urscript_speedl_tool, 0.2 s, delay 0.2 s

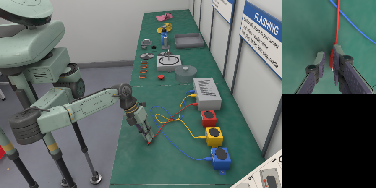R -35 701 670, 37 90 -21, 80 -43 -43, 14. Base. Camera 1525, -5 57 82, 100 9 0

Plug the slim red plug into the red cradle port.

speedl(in_tool([-0.002, 0.032, 0.021, 0.43, 0.03, -0.16]), a=5)
rq_move(225)
set_base([0.000, 0.000, 0.00])
